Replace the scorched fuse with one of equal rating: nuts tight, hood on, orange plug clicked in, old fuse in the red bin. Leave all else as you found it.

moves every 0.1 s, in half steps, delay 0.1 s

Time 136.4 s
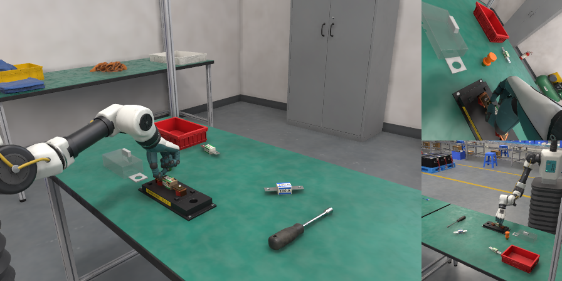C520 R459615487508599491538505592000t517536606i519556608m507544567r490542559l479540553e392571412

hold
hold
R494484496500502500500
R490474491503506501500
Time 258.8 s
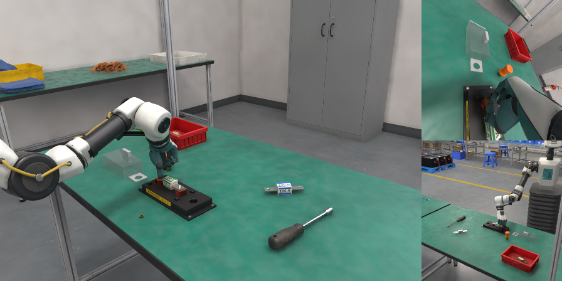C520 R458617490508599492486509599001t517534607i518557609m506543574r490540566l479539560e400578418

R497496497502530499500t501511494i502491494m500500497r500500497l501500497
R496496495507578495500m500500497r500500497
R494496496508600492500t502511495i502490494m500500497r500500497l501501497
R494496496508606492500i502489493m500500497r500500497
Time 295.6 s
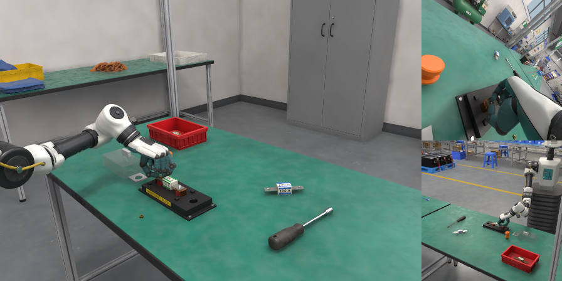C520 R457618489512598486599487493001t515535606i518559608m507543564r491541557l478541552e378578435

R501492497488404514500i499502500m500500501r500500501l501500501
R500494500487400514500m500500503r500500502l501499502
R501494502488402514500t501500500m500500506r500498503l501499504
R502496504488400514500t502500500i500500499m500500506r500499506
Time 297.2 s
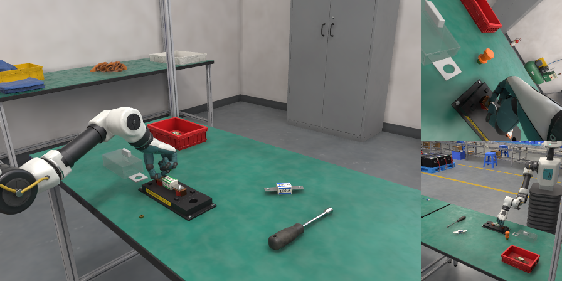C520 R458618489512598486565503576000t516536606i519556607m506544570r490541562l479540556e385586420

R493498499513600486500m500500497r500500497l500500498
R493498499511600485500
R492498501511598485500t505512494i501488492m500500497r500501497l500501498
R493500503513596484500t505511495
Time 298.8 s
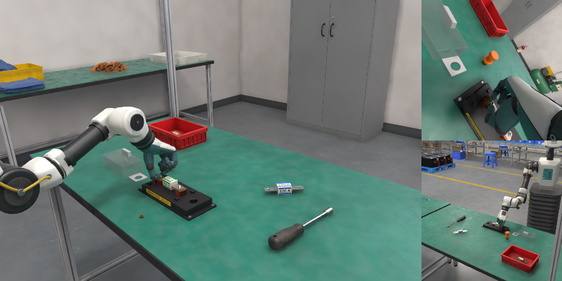C520 R458618489513598485537509592003t517534606i519560607m506543573r490540563l478540557e387585419

R498498501487402516500i500495500m500500501
R498498501493442509500t500498499i500495500
Rt500501498i500497498r500500499
Rt501507495i501494496m500500497r500500497l500500498
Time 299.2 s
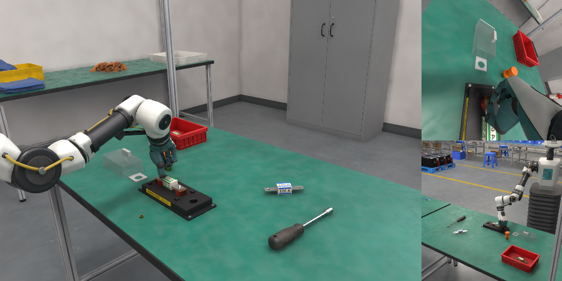C520 R458618490514598486481516597000t517534607i519555608m506543574r490540566l479539559e399575422

Rt502513494i502491494
R497496497502510499500t502512494i502490494m500500497r500500497l501500497
R497498497506550493500t502513494i503489494m500500497r500500497
R498498494511588489500m500500497r500500497l501501497
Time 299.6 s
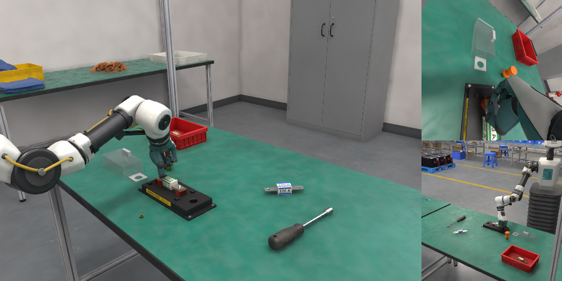C520 R458618490513598486489515598000t517535606i519555608m506543571r490540563l479539557e399576422

R495498493513604486500t503513493m500500497r500500497
R496498495513606484500i503488493m500500497r500500497l500500498
R494498496513602484500m500500497l500500498
R494498496513600484500m500500497r500501497l500500498
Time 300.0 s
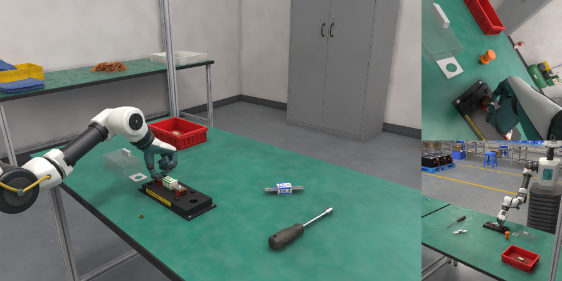C520 R458618489512598486560504580000t515535607i519555608m506544567r490540559l479540554e386585420

R491500499513600484500
R491500499513600484500m500501498l500501499
R490500502513598486500
R491500504512598486500r499501499l500501499
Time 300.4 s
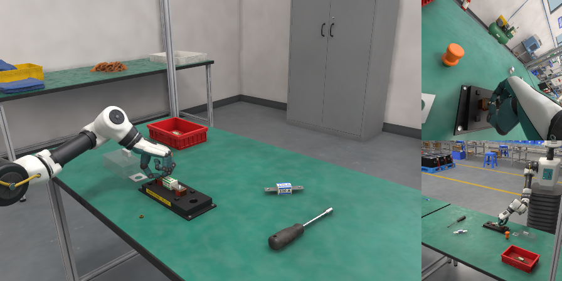C520 R458618488512598486598490518000t514536606i519555608m506544564r491541557l479540552e377584427

R492498508510580487500t503506497i501494496r500501500
R494498507505542491500t502500500i500501500m500500501r500499500l500499500
Rt503497500i500503500r500499500
R495500504501502502500t503495502i499505500
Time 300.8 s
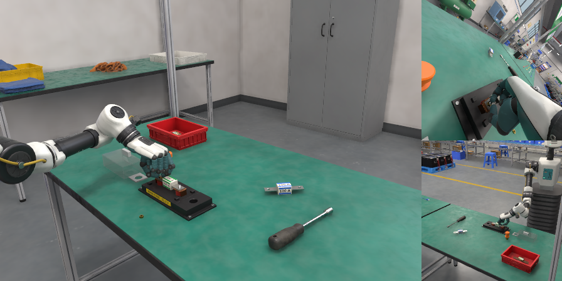C520 R457618488514598486595483472000t512537606i519556608m506544564r490541557l478540551e378576437

Rt501493502i499508499m500499502r500500502l501500502
Rt502496500i499508499m500499505r500501504
Ri499508500m500500506r500499505l500499505
R499488498t502499499m500500506r500499503l500499503
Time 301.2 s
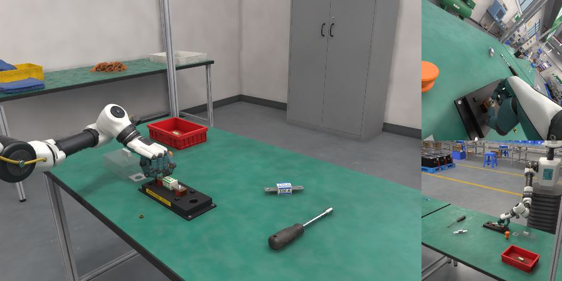C520 R457618489513598486595483472008t516531607i518563607m506543568r490541559l479540553e378576438

R498472496m500500505r500500502
R498460494501492502500t501501500i500500501m500500504r500500504l501500504
R494456485502480504500t501505499i501495499m500500501r500500503l501500502
R492460475500472504500t501501500i500499500m500500501r500500503l500500503
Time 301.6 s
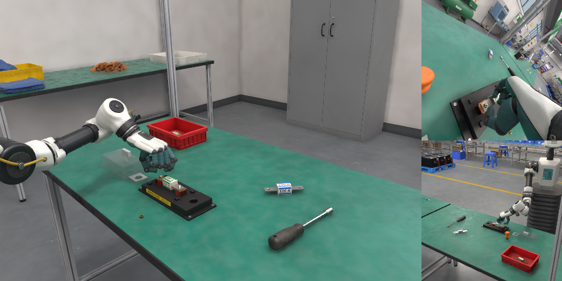C520 R457613488513598487596485476009t517531606i517566608m506544574r490540564l479539558e378576437

R491468469500468504500t501505498i501495498m500500499r500501500l500501500
R490476465502464506500t500499500i500499500m500500501r500500501l500500501
R489486459502464506500t500503498i501495498m500500498r500500499l500500498
R488492457501464506500t500496501i500501501m500500501r500500501l500500501
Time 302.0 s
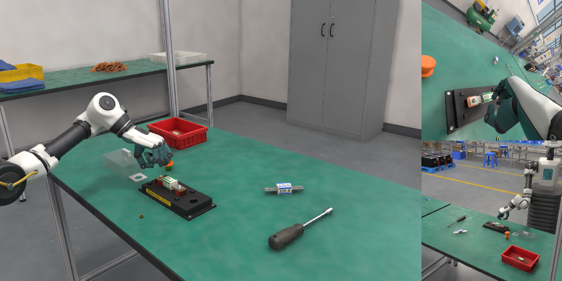C520 R455607481512599491599489501004t518534605i518562607m506543574r491540565l479539559e375584428

R488496457501464506500
R489496455501464506500
R487496455502464506500
R488496457502466506500
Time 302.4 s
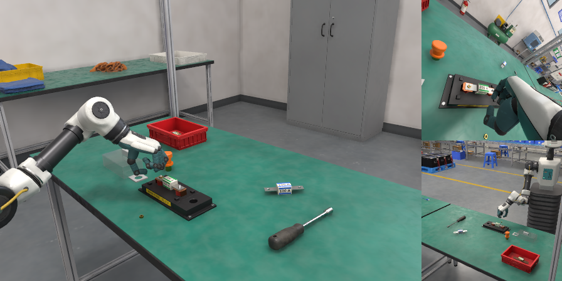C520 R453607472509599495596493528007t518531606i518563607m506543574r490540566l479539560e375592415

R488498457501464506500
R489500459501464506500
R489504459502464506500
R491510463502464506500
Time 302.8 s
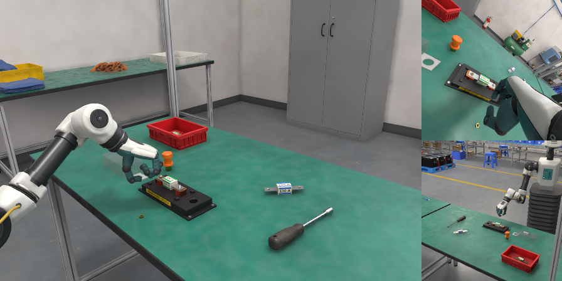C520 R451607463506600498585496553007t518531606i518563607m506543574r490540566l479539560e380595399

R491518469501464506500
R492524475501466506500
R493528479502468506500
R496524484502476506500
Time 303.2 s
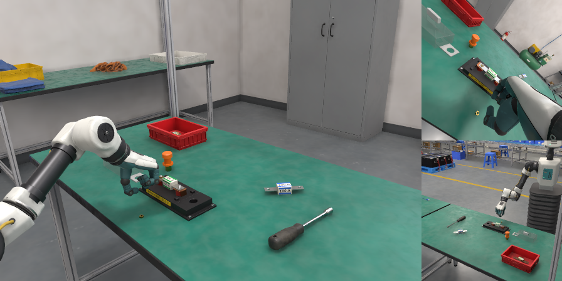C520 R449612456502600499567499574007t518531606i518563607m506543574r490540566l479539560e387594380

R498516490502484504500
R498508496501490502500
hold
hold
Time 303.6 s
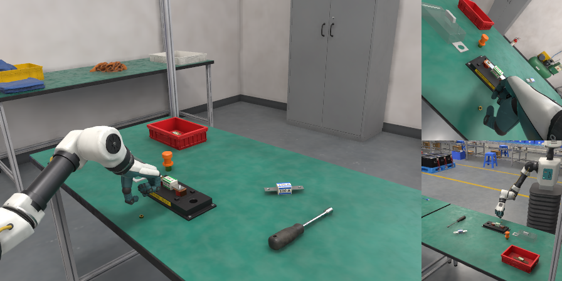C520 R449616454500600500558500581007t518531606i518563607m506543574r490540566l479539560e391591372

hold
R497496499
hold
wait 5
R499498503
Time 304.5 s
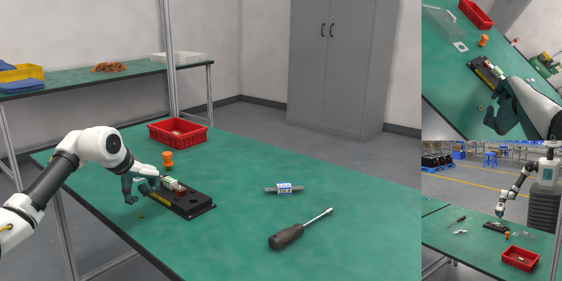C520 R449616454500600500559500581007t518531606i518563607m506543574r490540566l479539560e391591371

hold
hold
hold
R497518499500508500500
R495538498500514500500
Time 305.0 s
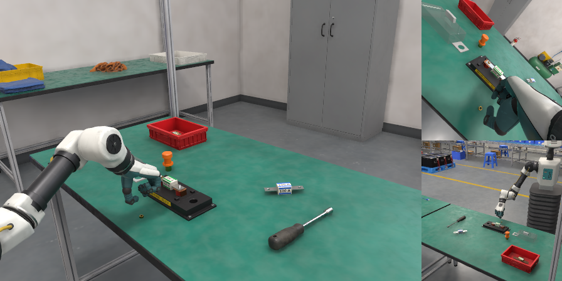C520 R449616454500600500559500581007t518531606i518563607m506543574r490540566l479539560e391591372

R495542498499514498500
R497536499499510498500
R497528499500506500500
R497522499
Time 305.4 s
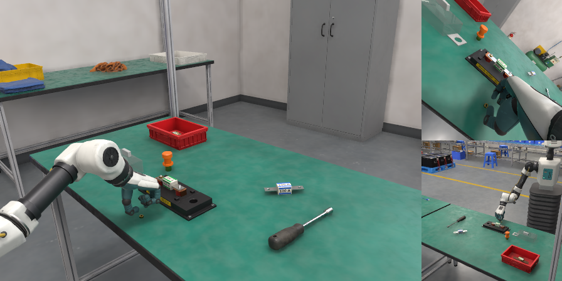C520 R448625454500600500566500575007t518531606i518563607m506543574r490540566l479539560e385594374

R498518501
R498514501
R498508501
hold
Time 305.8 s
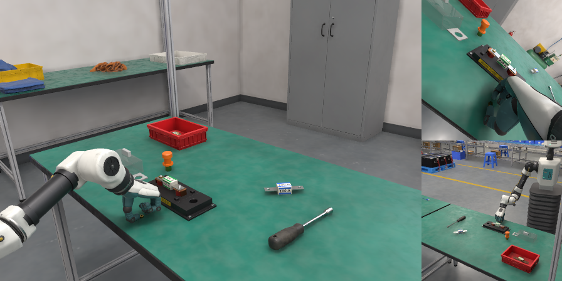C520 R448629454500600500567500575007t518531606i518563607m506543574r490540566l479539560e383595374

Ri499500501
Rt500504501i500496501
hold
Rt500504500i501496500
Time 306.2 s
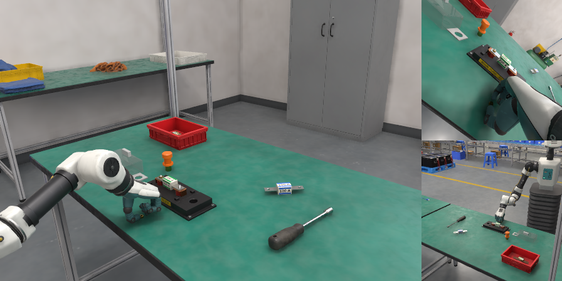C520 R449629454500600501567499575005t518532606i518562608m507543574r490540566l479539560e383595374

Ri501495500
Rt499502500i500495500
Rt499502500
Rt500498500i499500500
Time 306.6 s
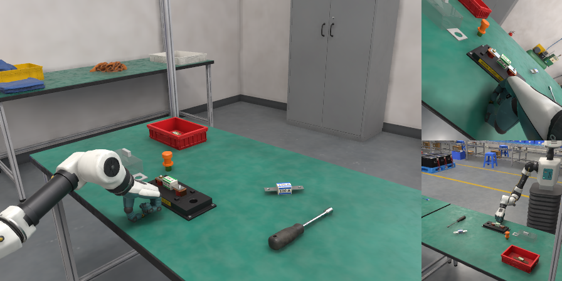C520 R449629454500600501567499575000t518535607i518557608m507543574r490540566l479539560e383595374

Rt500500499i500498499m500500499r500500499l500500499
Rt501502498i501497498m500500497r500500497l501500497
hold
Ri500496499m500500497r500500497l501500497
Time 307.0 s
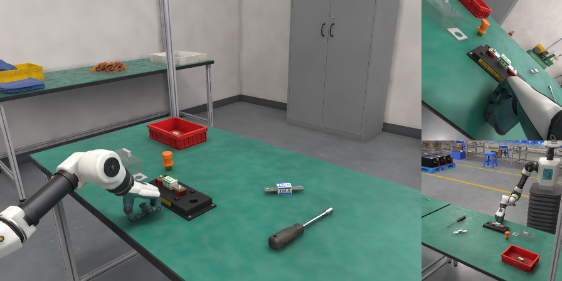C520 R449630454500600501567499575000t518536606i519557607m507544572r491540564l479539558e383595374

Rm500500497r499500497l500500498
Rm500500497l500500498
R497500497t500503499m500500497r500500497l500500498
R497492497m500500497l500501498
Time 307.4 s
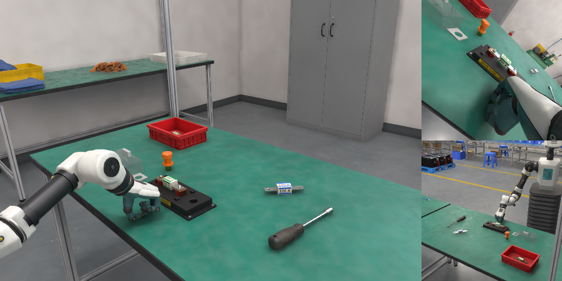C520 R449629454500600501567499575000t518535605i519556607m507544569r490540561l479539555e383595374

R497484499i501496499m500500497r500501498l500501498
R498474501500496500500
R498466501500488500500t500504499m500501498r500501499l500501499
R498450501500476500500
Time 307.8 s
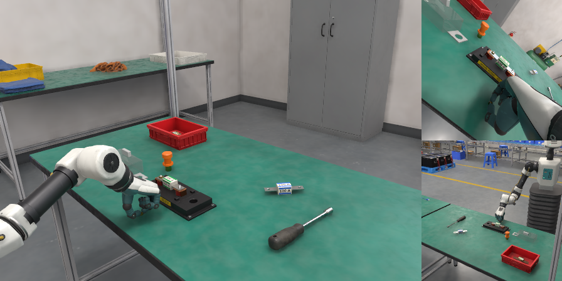C520 R448626454500600500565500576000t518535606i519556608m507544565r490541559l479540553e384595373

R501438502500466500500i500496498r500501499
R505440507500462500500
R512450512500462500500
R527466523500462500500
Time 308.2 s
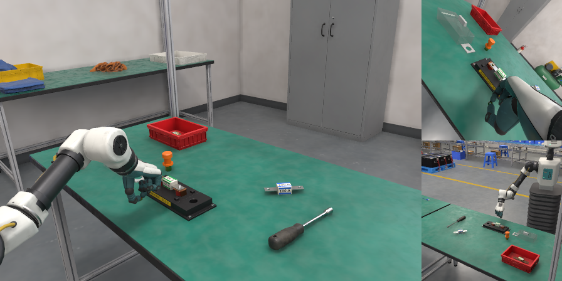C520 R449615455500600500544500590000t518535607i519556608m507545564r490542558l478541553e395589369

R541482535500462500500
R546492541500462500500
R548496542500462500500
R548496541500462500500
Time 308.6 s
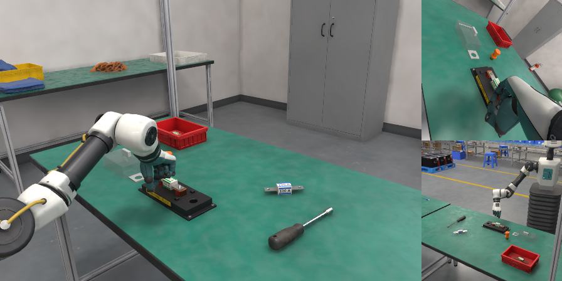C520 R459611462500600500516500599000t518535607i519556608m507545564r490542558l478541553e405583378

R548494541500462500500
R544494538500464500500
R540494533501468497500
R525494524501478497500
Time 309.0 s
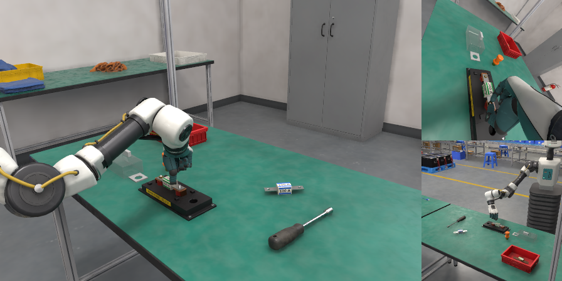C520 R469611471499600500489500599000t518535607i519556608m507545564r490542558l478541553e412575397

R515492515499486498500
hold
R500496500502498499500
hold
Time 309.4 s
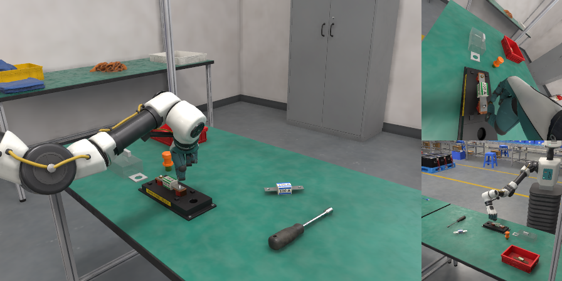C520 R473611474500600500480500598000t518535607i519556608m507545564r490542558l478541553e415569406

hold
hold
hold
R496496500
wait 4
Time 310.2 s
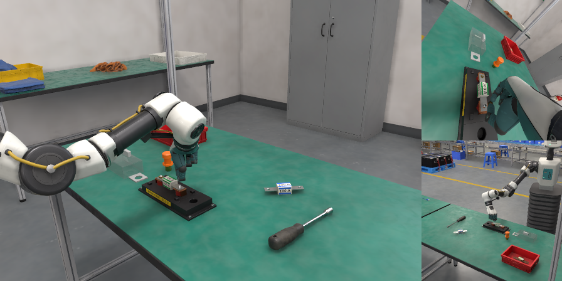C520 R473611473500600500480500598000t518535607i519556608m507545564r490542558l478541553e415569406

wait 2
R497504497
R495512498
R495514498
R497510499497500499500
R497506499
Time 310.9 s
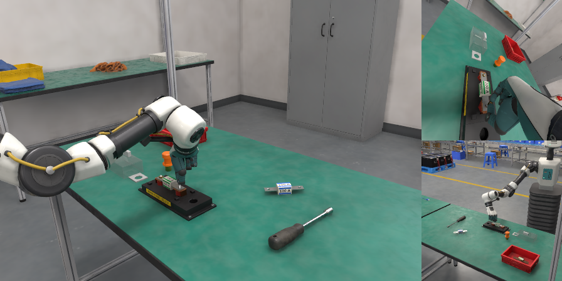C520 R473614473500600500479499598000t518535607i519556608m507545564r490542558l478541553e414570406

R496502502
R497502499
R497500499
R497500499
